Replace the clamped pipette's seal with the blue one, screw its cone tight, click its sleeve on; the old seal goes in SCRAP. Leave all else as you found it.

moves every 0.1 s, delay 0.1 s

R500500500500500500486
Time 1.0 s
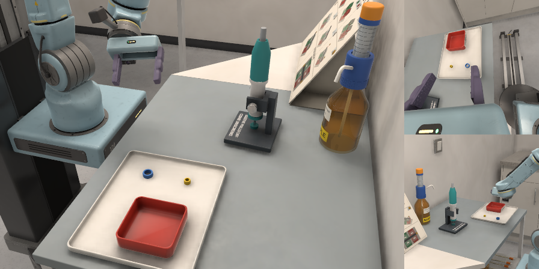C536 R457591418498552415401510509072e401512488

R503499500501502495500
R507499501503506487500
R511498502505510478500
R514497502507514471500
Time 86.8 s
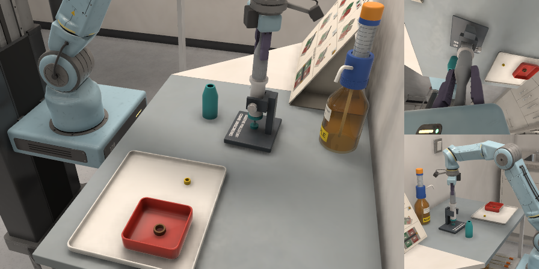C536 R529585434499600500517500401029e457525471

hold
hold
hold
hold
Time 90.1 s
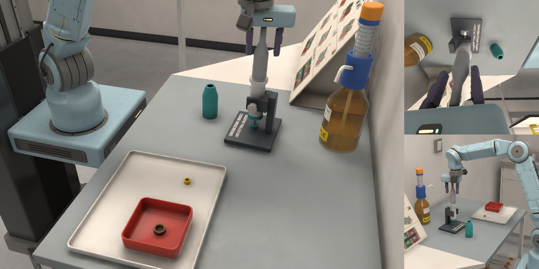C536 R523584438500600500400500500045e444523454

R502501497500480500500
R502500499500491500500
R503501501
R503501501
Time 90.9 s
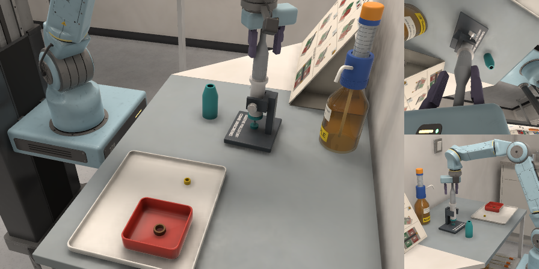C536 R525585437500600500406500467045e445524452

R500500500500500500460
R500500500500500500460
R500500500500500500464
hold
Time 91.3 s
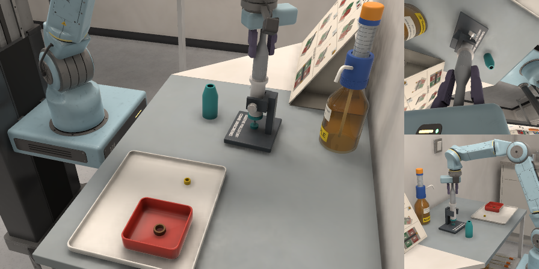C536 R525585437500600500406500466030e445524452

hold
hold
R500500501500508500500
R500501502500518500500
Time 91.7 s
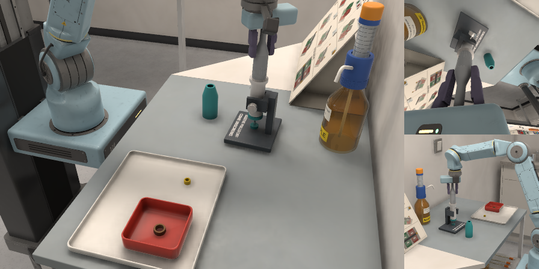C536 R525585437500600500404500471029e445524452

R500501504500529500500
R501501505500540500500
R502501506500547499500
R503501506500548499500e501498506
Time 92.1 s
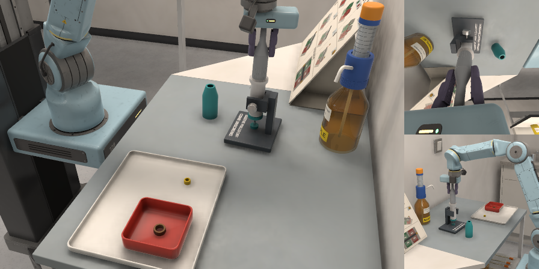C536 R525585439500600500404500527029e446523456

R504501505500549499500
R504501504500549499500
R505501504499550499500
R506501503499550499500
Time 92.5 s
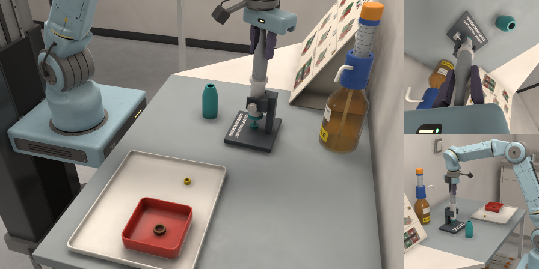C536 R527585441500600500448499585029e447523459

R506501502499552499500
R506501500499551499500
R507501499499553499500
R506501498500552500500
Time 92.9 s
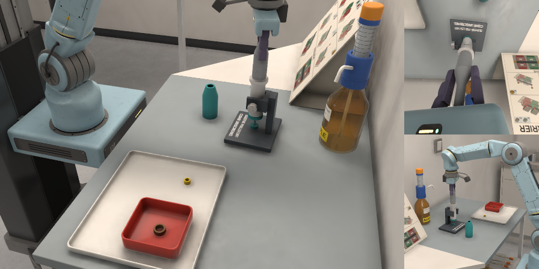C536 R530585442500600500524500597029e451524462

R505501497500551500500
R505501496499552500500
R504501495500553500500
R503501494500554499500
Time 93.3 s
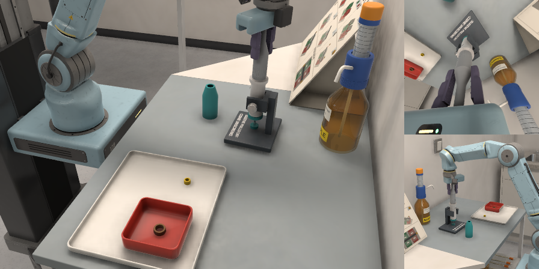C536 R532585440500600500586500551029e454525464

R501501493500554499500
R500501493500554499500
R499501493500553499500
R497501494500554499500
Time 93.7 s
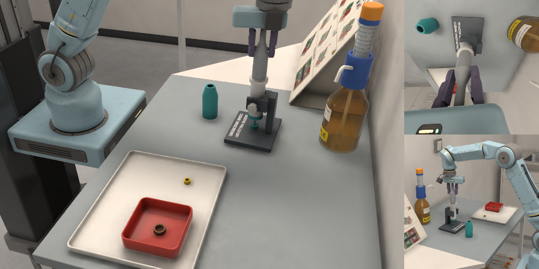C536 R532585437500600500596500471029e457525467

R496501494500554499500
R495501495500554499500e499499505
R495501496499549499500e498499504
R495501497499542499500
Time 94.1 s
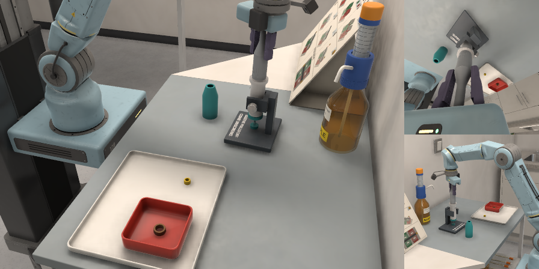C536 R530585435499600500547501412029e457526469

R496501498499530499500
R498501499499519500500
R499501499499508500500
hold
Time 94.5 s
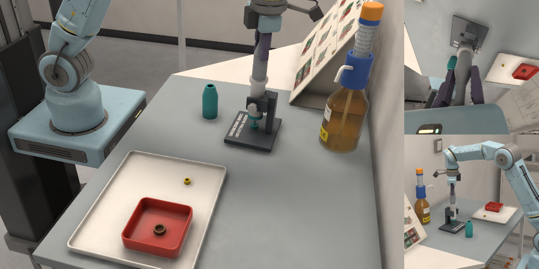C536 R529585434499600501516501401029e457525471

hold
R500501500499499500516
hold
hold
hold
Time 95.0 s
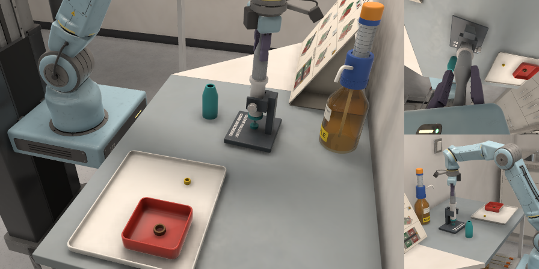C536 R529585434499600500517500401045e457525471

R500499499
R501498497
R501497495500497500500
R502498497500489500500
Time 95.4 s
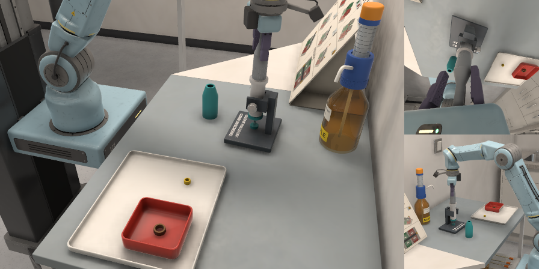C536 R529585434499600500518500402045e457525470

R504499500500477500500
R507500502500462500500
R508500505500452500500
R507500507500447500500
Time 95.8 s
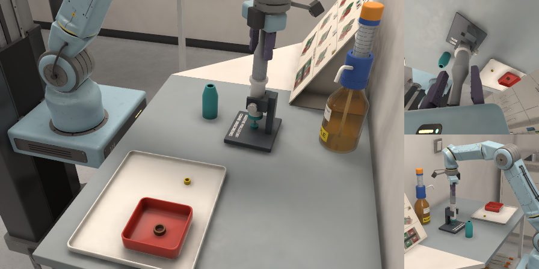C536 R532584434500600500558500418045e457526468

R506501508500445501500
R504501508500445501500
R502500510500444501500
R499500510500445500500
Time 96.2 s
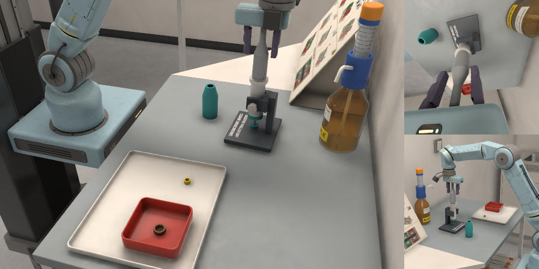C536 R534584437500600500599500488045e457526465

R498500509500445500500
R496500508500445500500
R495500508500447500500
R493500507500447500500
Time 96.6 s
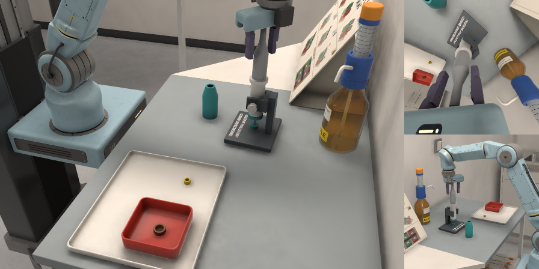C536 R532584441500600500575500566045e453525464

R492500505499446501500
R491500503499447501500
R491500501500448500500
R491500499500449500500
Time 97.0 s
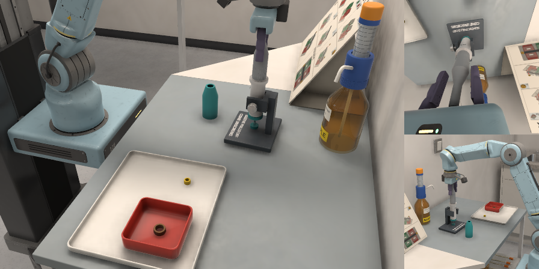C536 R529584443500600500515500599045e450523462

R492500498500449500500e490498490
R492500497500450501500
R493500494500451501500
R494500494500450500500
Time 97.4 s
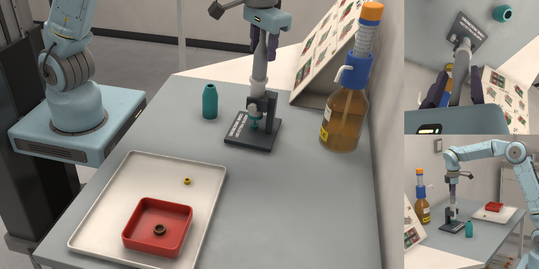C536 R525584442500600500434500575045e445522458

R495500493500451500500
R497500492500450501500
R499500492500453501500
R500500492500459500500
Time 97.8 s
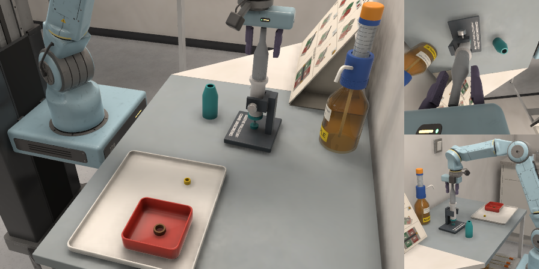C536 R524584439499600500400499510045e444523454

R500500494500467500500
R501501497500480500500
R502500499500490500500
R503501500500496500500
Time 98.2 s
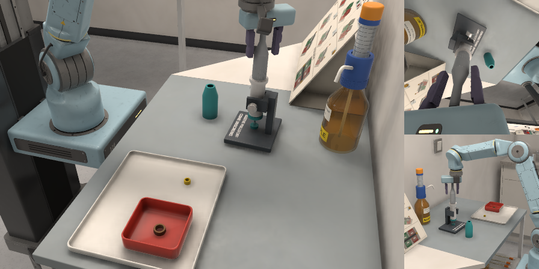C536 R524584436500600500405500470045e444523452

R504502501
hold
hold
hold
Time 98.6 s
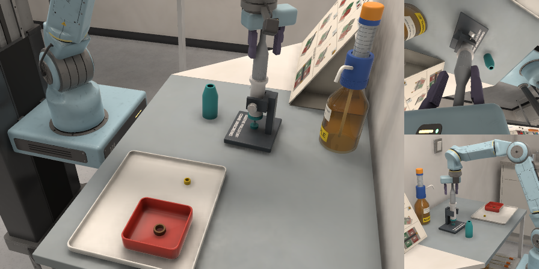C536 R525585437500600500406500466045e445524452

R500500500500500500460
R500500500500500500460
R500500500500500500460
R500500500500500500464
hold
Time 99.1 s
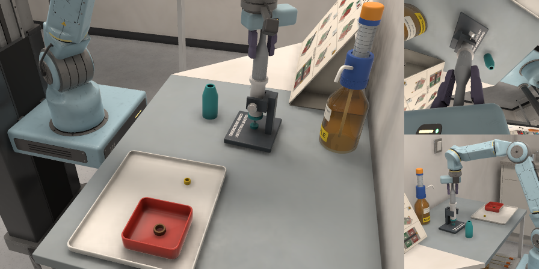C536 R525585437500600500406500466030e445524452

hold
R500500500500503500500
R500500502500512500500
R500501503500522500500
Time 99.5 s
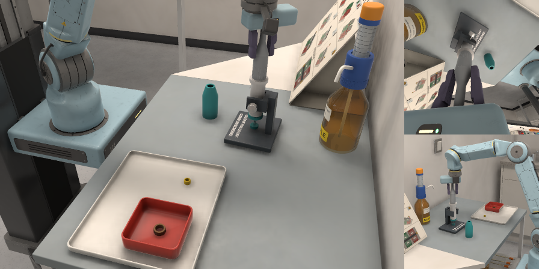C536 R525585437500600500405500470029e445524452

R500501504500534500500
R501501506500544499500
R502501506500549499500
R503501506500550499500
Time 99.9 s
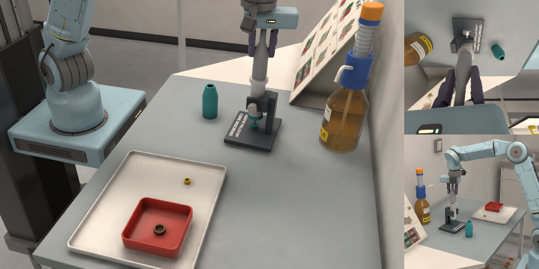C536 R525585439500600500401500516029e445523455

R504501505500549499500
R505501504500550499500
R505501503500550499500
R506501502500550499500
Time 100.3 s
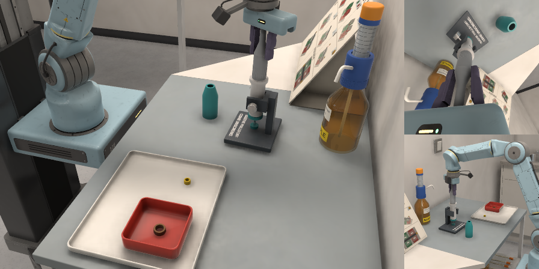C536 R527585441499600500447499585029e448523460

R506501501499551499500
R506501500499550500500
R506501499500552500500e507502502
R506501497500552500500
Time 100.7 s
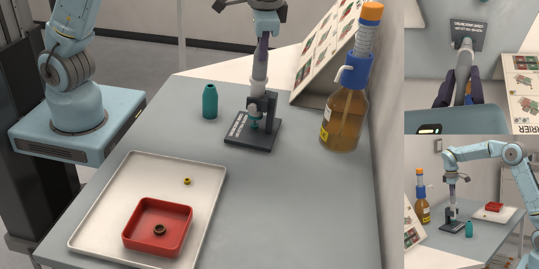C536 R529585441500600500522500598029e451524462

R505501496500552500500
R504501495499553500500
R503501494500555500500
R502501494500555499500
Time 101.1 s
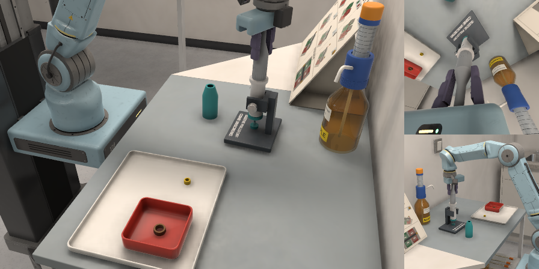C536 R532585440500600500580500561029e454525464

R501501493500554499500
R500501493500553499500
R498501494500550499500
R498501495500545499500
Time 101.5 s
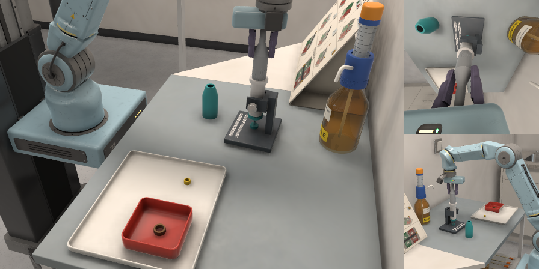C536 R532585437500600500598500483029e456525466

R497501496500538499500
R497501497499532499500
R498501497499526499500
R497501498500522500500
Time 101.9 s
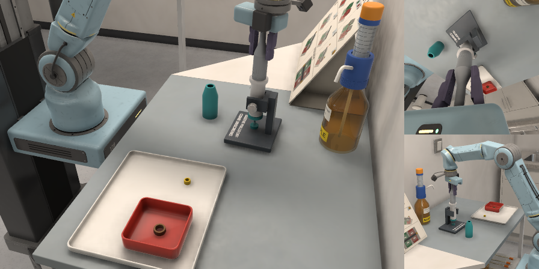C536 R531585435500600499569500428030e457525469

R497501499500519500500
R498500499500517500500
R499500499500513500500
R499500500500509500500
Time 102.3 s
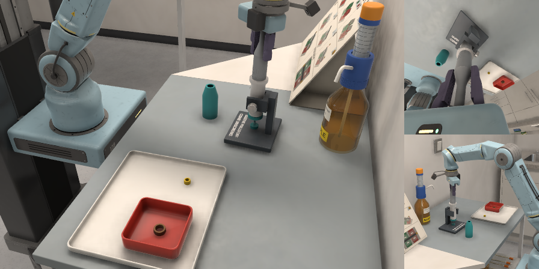C536 R530585435499600500548500412029e457525470

hold
hold
R500500500500501500529
hold
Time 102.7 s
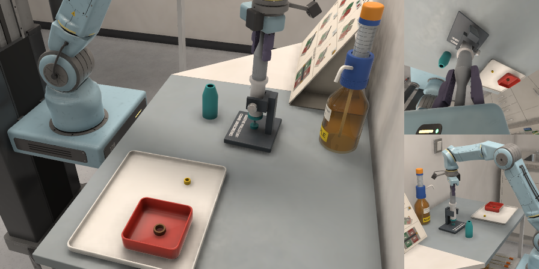C536 R530585435499600500544500410029e457525470

hold
hold
R500500500
hold
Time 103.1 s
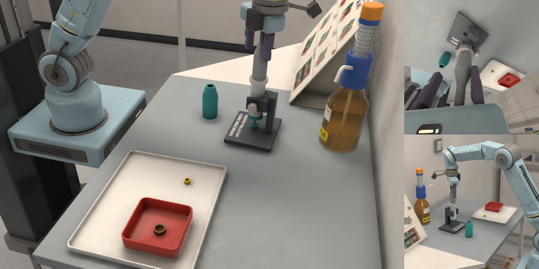C536 R530585435499600500544500410058e457525470

hold
R500495499
R501488497
R501475497501500499500
R500462499501500497500
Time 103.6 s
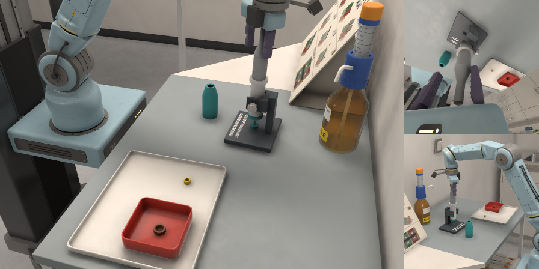C536 R530583434500600500544500410058e457525470

R497453501502500494500
R495451503504500492500
R492458504506500489500
R488468507506500486500
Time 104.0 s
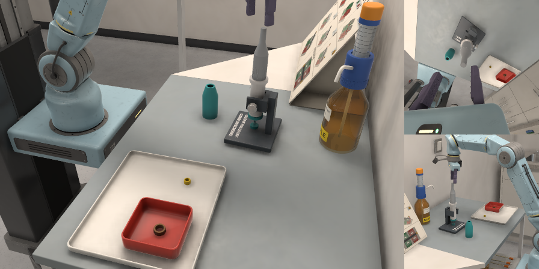C536 R529564434508600504543500410058e453523469

R484489508507500485500
R482511509507500485500
R480529510507501485500
R479538510507501486500
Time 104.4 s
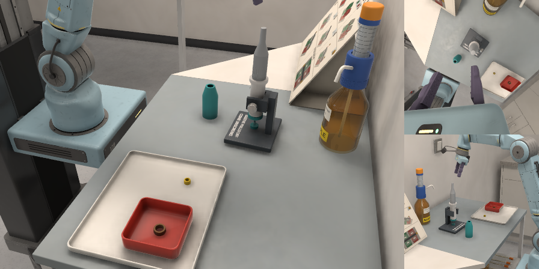C536 R522560438532594515543500410058e433515473

R479543509506500487500
R480544509506500488500
R481544509506500489500
R481544508505500489500
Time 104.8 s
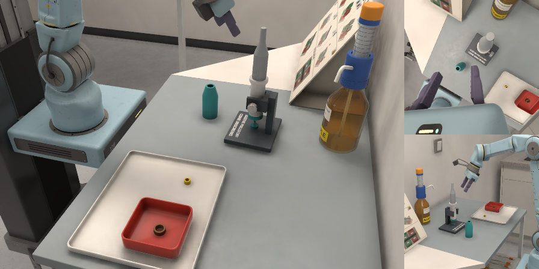C536 R513579442550584523543500410058e422513475

R481545508505500489500
R481545508505500489500
R483542507505500490500
R484538507505500491500
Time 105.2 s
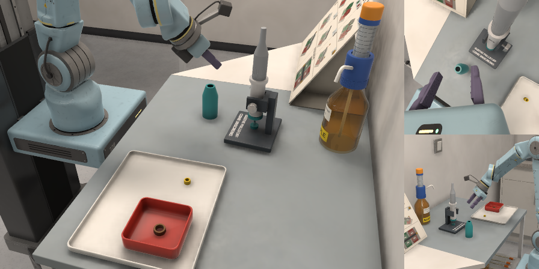C536 R506596445561573529543500410058e422513474

R487530506504500493500
R491521505502500495500
R495511502501500497500
R499504501
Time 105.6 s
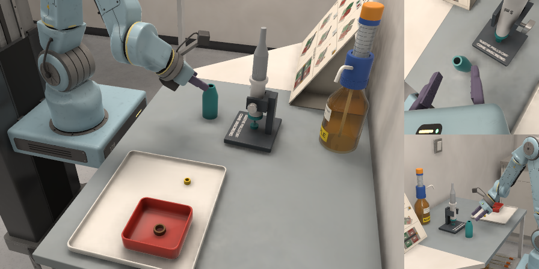C536 R500610448570564532542500409058e428514468

hold
hold
hold
R503508503
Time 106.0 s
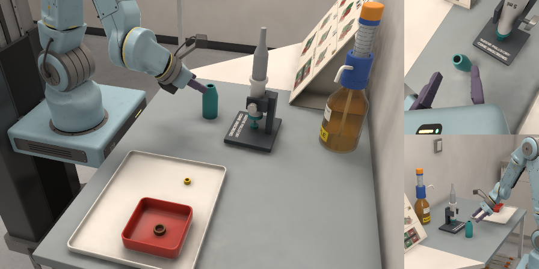C536 R500611448570563533542500409058e428515468

R506517505500499500500
R510524507
R512526509
R512523510
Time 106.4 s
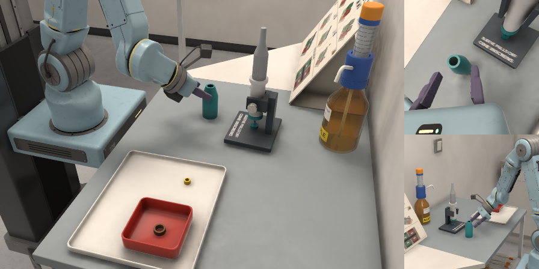C536 R504620451570563533543500410058e438518464

R511517508
R508510506
R505506505
hold
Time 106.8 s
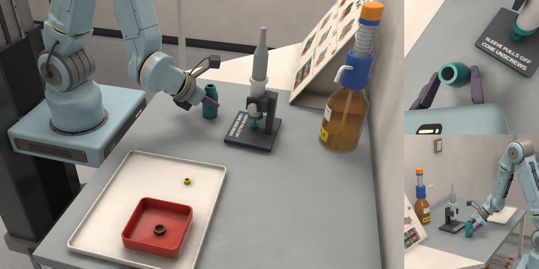C536 R507626454570563533543500410058e444520463

hold
hold
R500500500500500500460
R500500500500500500460
R500500500500500500460
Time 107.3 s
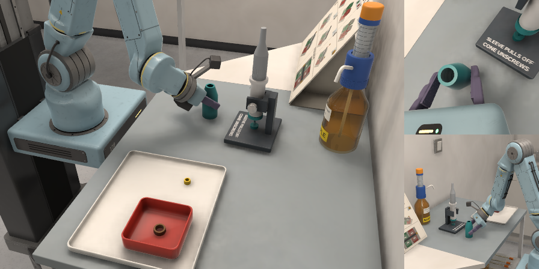C536 R507626454570563533543500410055e444520463

R500500500500500500460
R500500500500500500490
R500500500500500500490
R500498500500500500490
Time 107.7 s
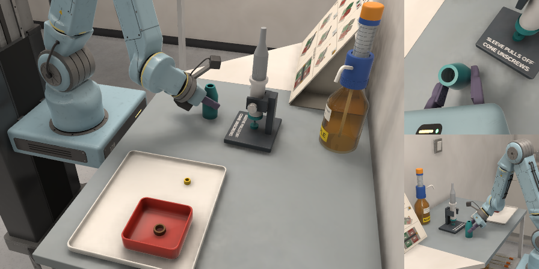C536 R507626454570563533543500410038e444521463

R500496500
R500492501
R500488501
R500486500
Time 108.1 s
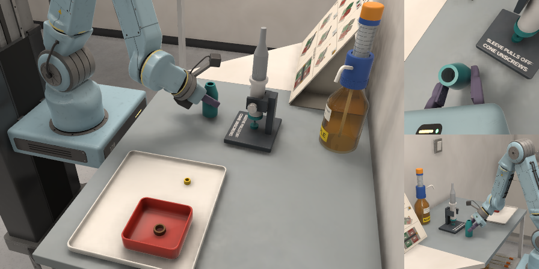C536 R507623454570563533543500410038e441519465

R500487500
R500490500
hold
hold
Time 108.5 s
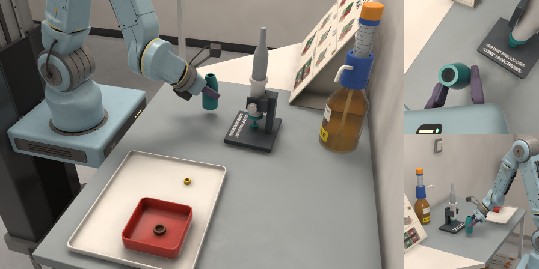C536 R507618454570563533543500410038e437517467

hold
R502489497500502500500
R504476494500504500500
R506463490500506500500
